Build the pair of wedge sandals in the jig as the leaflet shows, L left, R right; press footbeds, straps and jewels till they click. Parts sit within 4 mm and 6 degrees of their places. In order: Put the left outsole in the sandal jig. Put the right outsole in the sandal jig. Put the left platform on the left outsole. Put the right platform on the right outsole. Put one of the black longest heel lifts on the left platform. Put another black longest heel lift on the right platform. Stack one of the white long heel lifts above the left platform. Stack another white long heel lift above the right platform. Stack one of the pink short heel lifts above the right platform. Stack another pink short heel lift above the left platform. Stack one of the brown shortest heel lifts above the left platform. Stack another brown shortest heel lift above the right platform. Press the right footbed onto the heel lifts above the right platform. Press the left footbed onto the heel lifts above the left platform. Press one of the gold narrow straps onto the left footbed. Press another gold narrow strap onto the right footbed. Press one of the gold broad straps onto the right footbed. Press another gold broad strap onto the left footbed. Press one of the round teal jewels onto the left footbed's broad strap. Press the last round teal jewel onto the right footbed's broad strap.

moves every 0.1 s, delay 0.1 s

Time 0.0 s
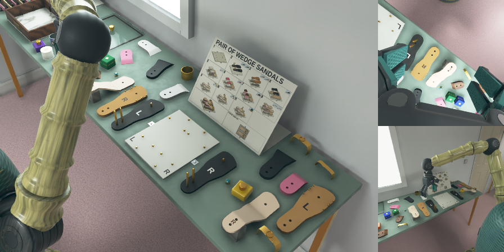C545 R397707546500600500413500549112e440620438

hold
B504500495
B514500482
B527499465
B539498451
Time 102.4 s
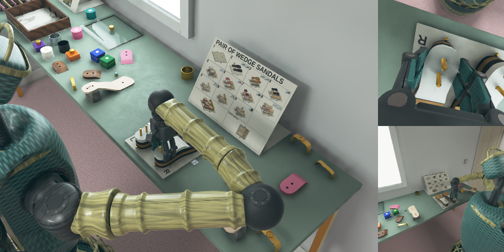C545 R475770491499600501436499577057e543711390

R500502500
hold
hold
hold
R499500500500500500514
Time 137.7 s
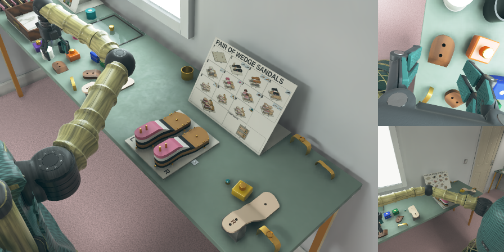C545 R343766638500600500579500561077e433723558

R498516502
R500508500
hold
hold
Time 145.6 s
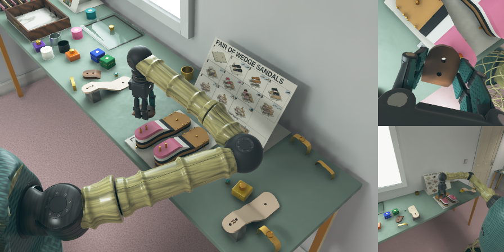C545 R456752526500600501457501410057e538716438

R499500494500534500500e501502497
R499500495500534500500e501500497
R499499495500534500500e502501496
R499499494500533500500
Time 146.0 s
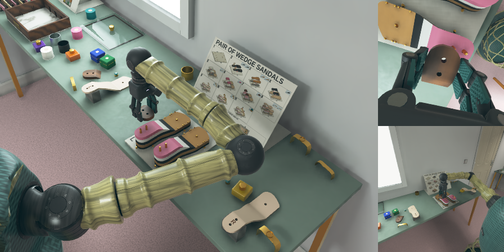C545 R456752524500600501421501438057e538716437

R499500494500534500500
R499500495500534501500
R499499495500534501500
R499499495500534500500
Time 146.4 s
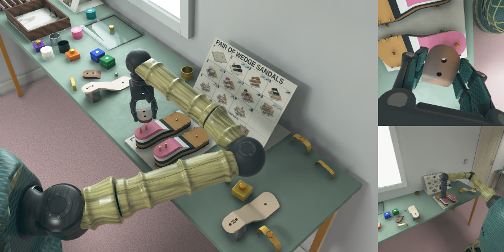C545 R456753521500600501401500485057e539716435

R498500495500533500500e501500497
R498499494500533500500e501504498
R499499493500534500500
R500500493500533500500
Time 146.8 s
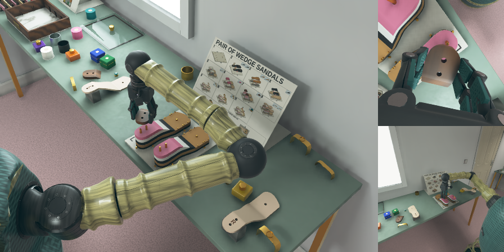C545 R456752519500600501407500536057e539716434

R499501491500530500500
R498503490500525500500
R498506492500515501500
R499509494
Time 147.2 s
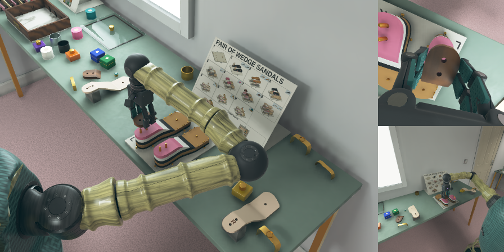C545 R455753515500600501434499575057e540716430

hold
R500502499
hold
hold
R500502500
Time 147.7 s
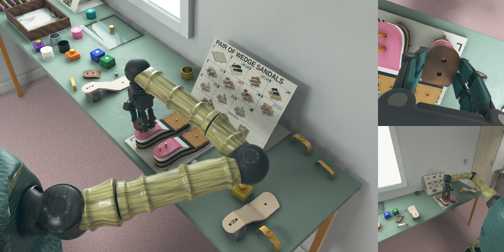C545 R455756514499600501435499576057e540717429

R500505499
R499506499500501499500
R499507500
R499507501500500500500
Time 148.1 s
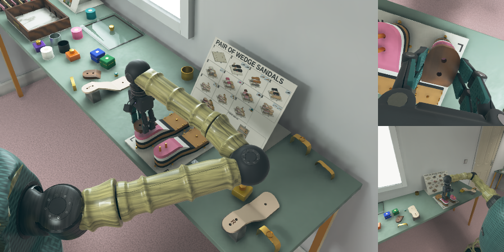C545 R456758513500600501436499577057e540717429

R500507500
R500507500
R499508500
R499508500
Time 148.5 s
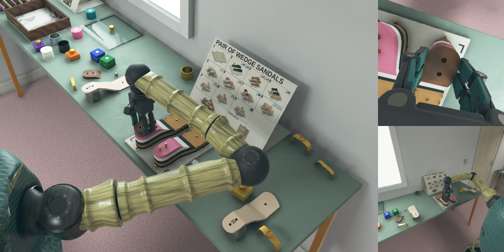C545 R456761514500600501436499577057e541718429

R499507500
hold
R500501500
hold
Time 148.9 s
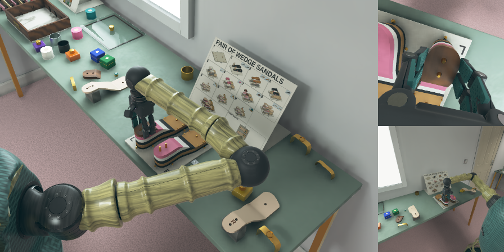C545 R455764514500600501436499577057e541719428

hold
R499499500500500500514
hold
hold
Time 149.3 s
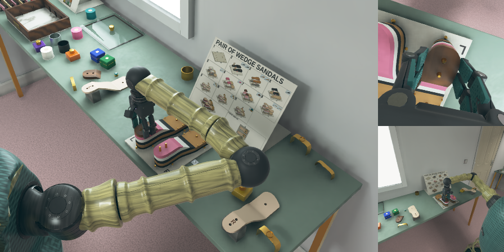C545 R456764514500600501436499577057e541719428

hold
R500498500
R499491500
R497484503e499498505
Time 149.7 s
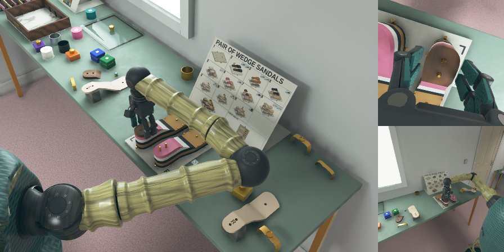C545 R456763514500600501436499577071e541718429

R488480516e493493523
R479481530499501500500
R470488543500504499500
R465495549500507499500
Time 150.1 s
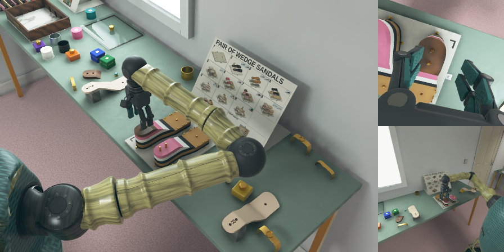C545 R449755523500600500437500577071e535713444

R464499551500509500500e471488557
R464500552501510500503e469491554
R463500552501511500500e467492552
R462499552501511500500e464492550
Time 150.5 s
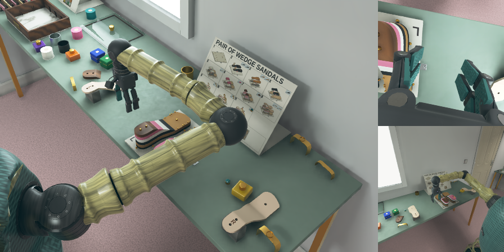C545 R434755546500600500448501585074e522708469

R462500553501512500500e461492548
R463501553501512500500e460494545
R464500552501512500500e459496542
R464500552502512500500e457495539
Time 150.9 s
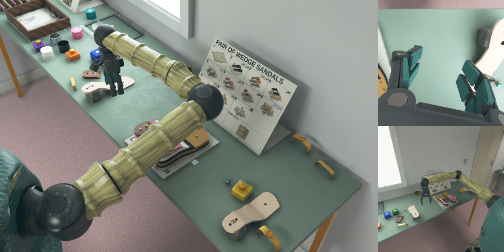C545 R418755569500600499464501593074e504705490

R464500552502512500500e455497537
R464500552501511500503e452499536
R464502552501510500503e449499534
R465503552502510500503e447500532
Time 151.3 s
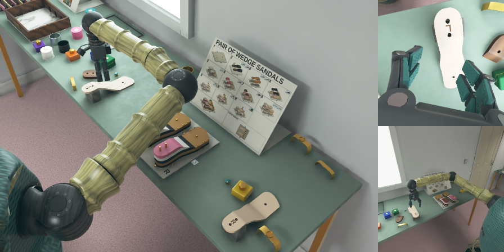C545 R403755592500600499481501598077e482704507

R468505548502507500500e449503528
R471508543501505500500e451505524
R475515538e455509521
R478520534e460512517
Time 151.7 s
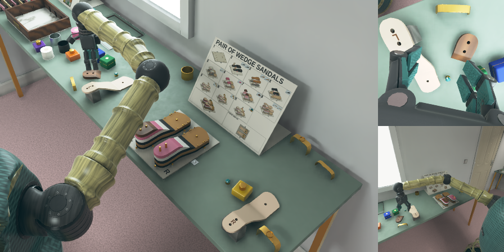C545 R390758613500600499490501600077e460706518

R482525526e468514513
R488528518e479516509
R495525510e491514505
R499518503
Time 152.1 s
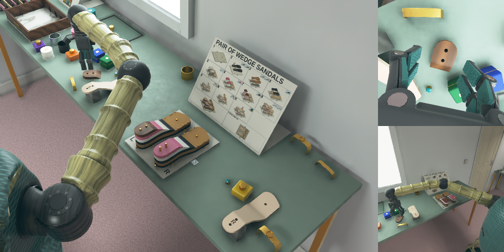C545 R383767622500600499490501600077e450711523

R500509500
hold
hold
hold
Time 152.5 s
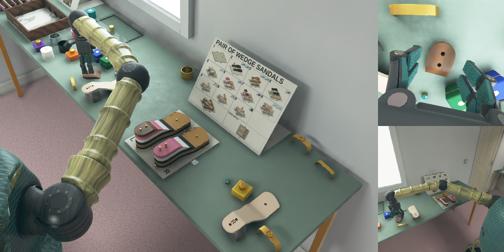C545 R382772623500600500490500600077e450714523

R502500500
R502503500
R501508500
R501513500
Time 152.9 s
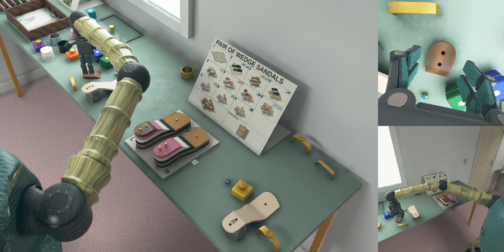C545 R383773623500600500490500600077e450714523

R501516500501500499500
R501515500e503510500
R500512500e501510501
R500509500
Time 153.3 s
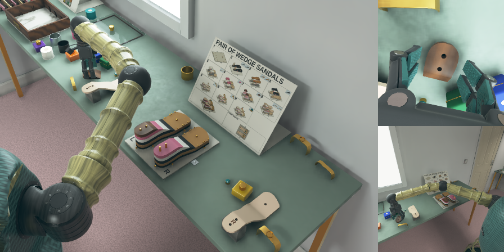C545 R383780623501600501490499600077e451718523

R499507500
R499505499
hold
hold
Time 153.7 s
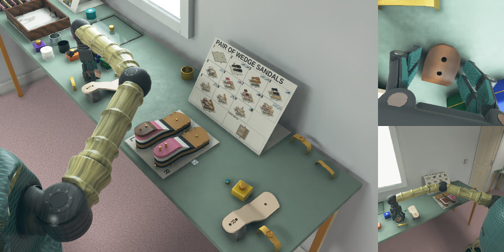C545 R383783623501600501490499600077e451719523

R500500500500500500488
R499500500
hold
hold
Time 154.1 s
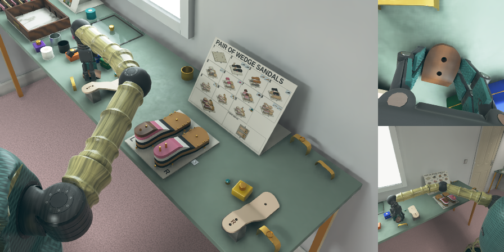C545 R383783623501600501490499600065e451719523

R501499500500500500481
hold
R500500500
hold
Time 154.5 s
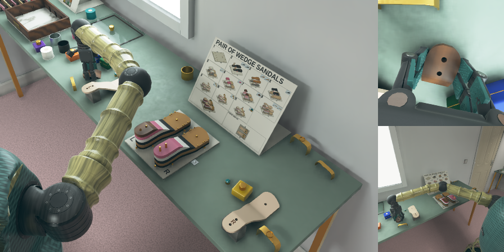C545 R383783623501600501490499600057e451719523

hold
hold
R500491500
R500481499
R503466495e507484495
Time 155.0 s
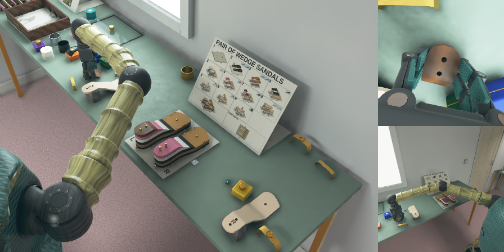C545 R383780623501600501490499600057e451718523

R508456488e514479493
R517456476e530478487
R524461464e544478480
R531470456499499501500e553483475
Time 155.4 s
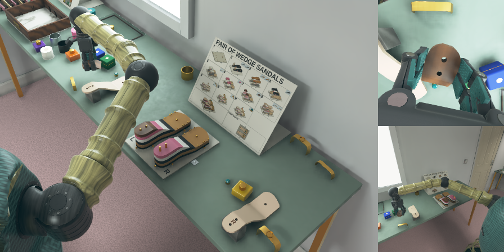C545 R390761613501600502490498600057e464707517

R535479452499498500500e555489472
R536487450499496500500e555494469
R536492449498494500500e553495466
R537495448498493500500e550498465
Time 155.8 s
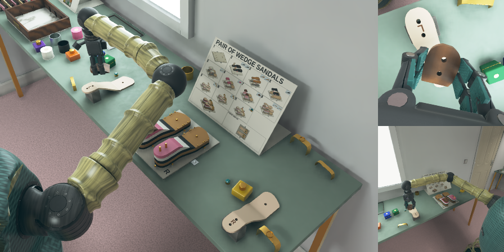C545 R403755594501600502486498599057e482704507

R538498448498493500500e550502462
R538500448499492500500e547505461
R537500448499491500500e545505458
R537500447498491500500e542507457
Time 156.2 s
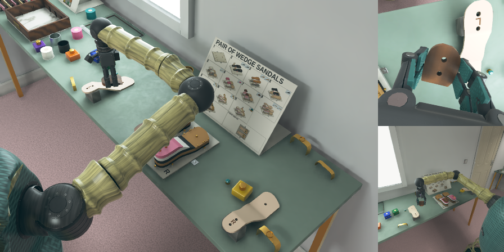C545 R421753569500600502473498596057e509704485

R537500447498491500500e540508455
R537501448499490500500e538508452
R537501449499490499500e535509451
R536500449499491499500e533512449
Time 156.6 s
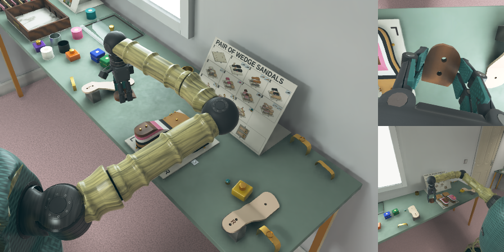C545 R435754549500600502461498592057e522707469

R537500448498491500500
R537500448498490500500
R537501448499491500500
R536500448499492499500
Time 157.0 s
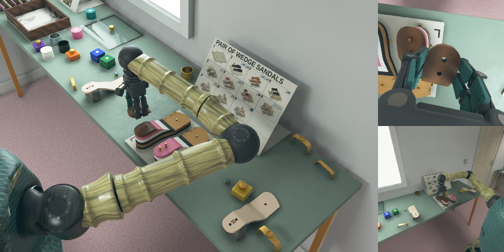C545 R451753526500600502448499585057e535712445

R536500448499492499500
R535500450499493500500
R534501452499494500500
R529501459499495499500
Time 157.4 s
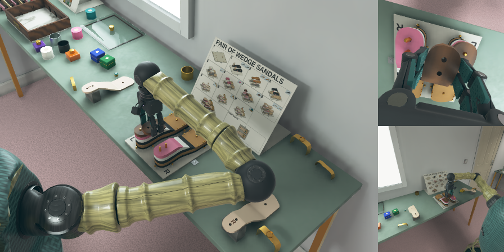C545 R468753501500600502438498579057e544722410

R522501468498497499500
R514504479
R507508489
R503506496500500500500
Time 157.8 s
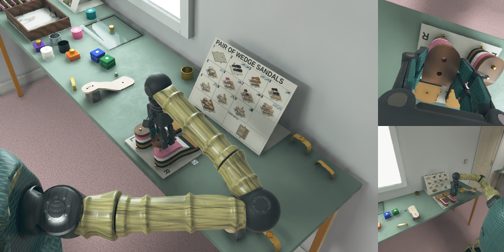C545 R475755491501600501436500577057e545728397

R501502499
hold
hold
R499502502
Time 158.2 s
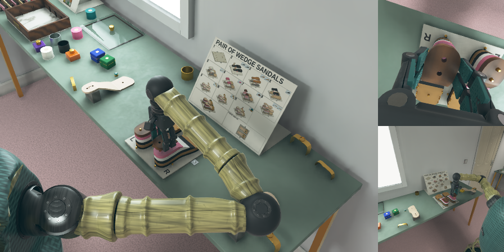C545 R475756490501600501436499577057e545728396

R499505503
R499506502
R499506501
R499507500500499500500
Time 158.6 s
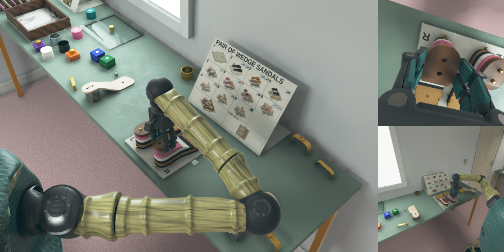C545 R475759491500600501436499577057e545728396

R499507500
R499508500
R500509500
R500508500
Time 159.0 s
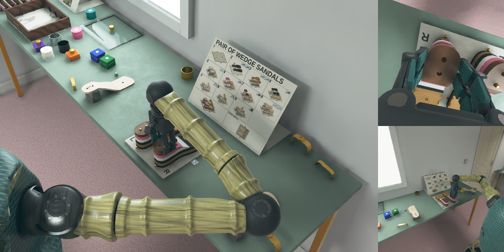C545 R475762491501600501436500576057e545729396

R499506500
R499503500
hold
hold
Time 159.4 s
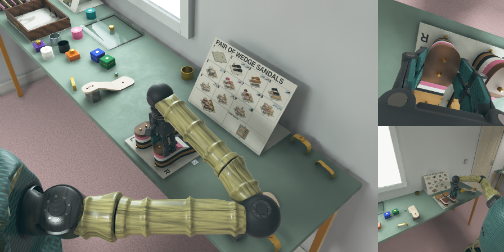C545 R475764491500600501436500576057e545729395

R500500500500500500514
hold
hold
hold
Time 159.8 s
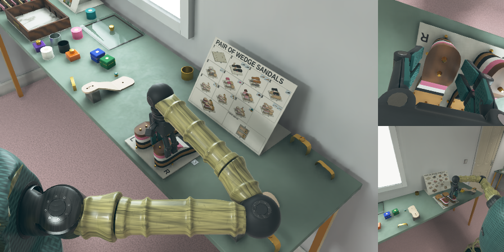C545 R475764491500600501436500576071e545729395

R499495500
R499488500
R505482493
R515479481
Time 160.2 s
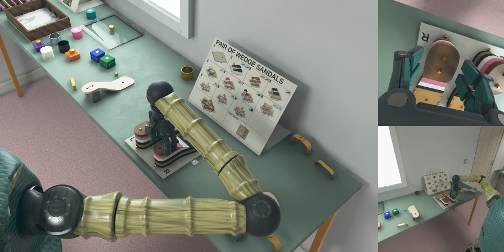C545 R476759490501600501435500576071e545729394

R525483468
R532492459e495520445
R535498455499500500503
R536500453
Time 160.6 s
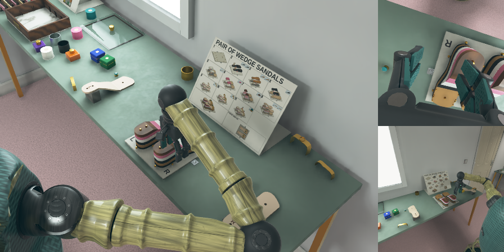C545 R489755473500600501435499576071e542738372

R537500453
R537500453499500500500
R538500453
R538500453e474512444
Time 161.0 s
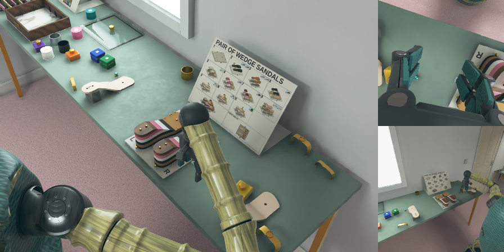C545 R505755453499600501435499576074e532750347

R537500452e471500442
R536500453e469494443
R536500455499500499503e468489446
R535499457e467477448
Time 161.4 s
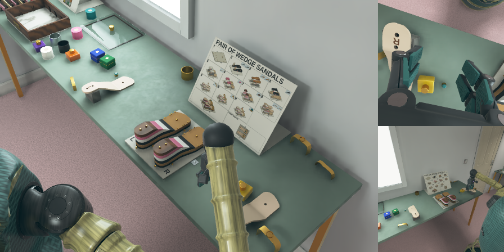C545 R520755435499600501435499576074e522750328

R531500461e467466452
R525501468e470460461
R517504479e477467472
R508508489e485480483
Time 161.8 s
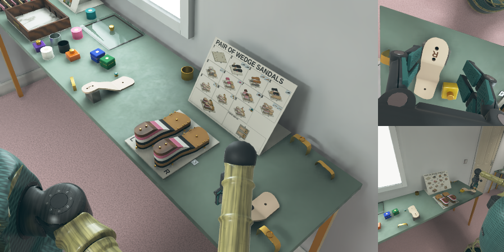C545 R532756419500600500435500576077e508737308

R504508496e492488491
R501504499
hold
hold
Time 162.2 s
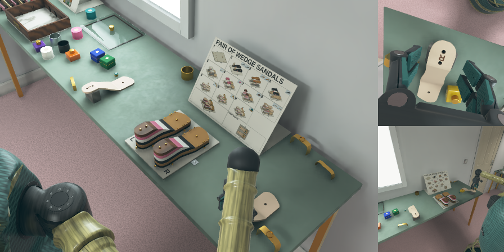C545 R534758417500600500435500576077e503731304

R500505501e499496499
R500510501e496488496
R500514502e496484497
R500515502e497491497
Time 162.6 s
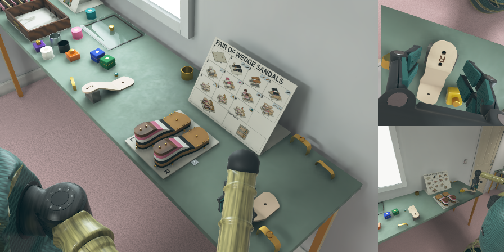C545 R534761417500600500435500576077e503728303

R500513502501500500500e497497497
R500510501e498501498
R499507500
R499506500
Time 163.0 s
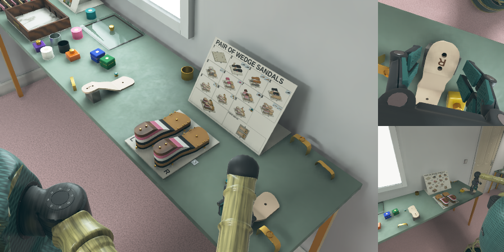C545 R534767418500600501435499576077e502726302

R499504500
hold
R500499499
R500499499500500500488
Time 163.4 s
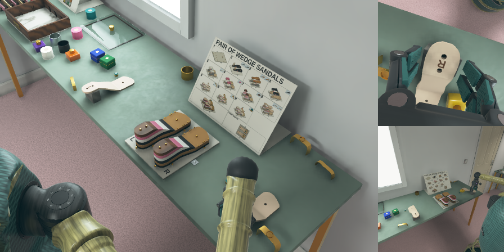C545 R534768417500600501435500576077e501726302

hold
hold
hold
R499500500500500499481
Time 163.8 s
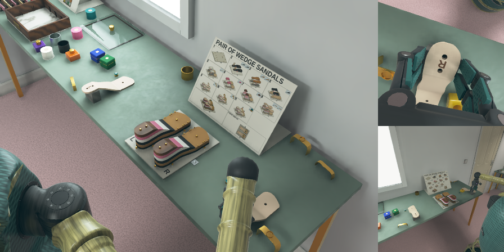C545 R534768417500600501435499576065e501726302

hold
hold
hold
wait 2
R500491500
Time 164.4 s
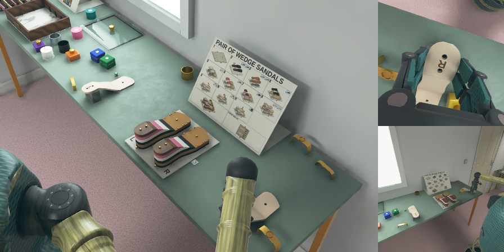C545 R534768417501600501435500576057e501726302

R499481501
R493469508500500501500
R486462517
R476467530499500500500e526492528
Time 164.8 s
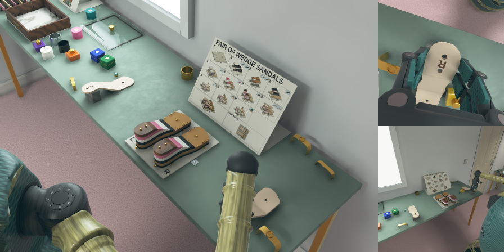C545 R533761419500600501435499576057e503724303

R467477541
R462488548
R460494550
R460498550
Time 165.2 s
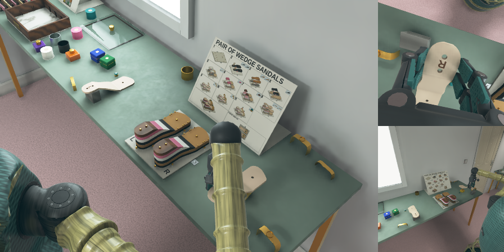C545 R520750435500600499436501576057e516720318

R460500550
R460500550500501501500
R460499550
R460500550
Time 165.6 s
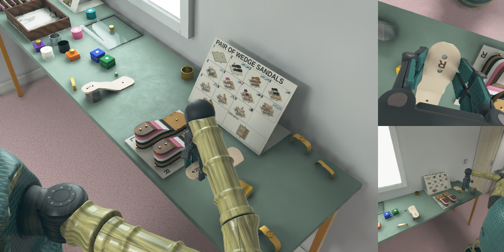C545 R503750457500600499436501577057e532719343

R460500549
R461500548
R464501545
R470505536
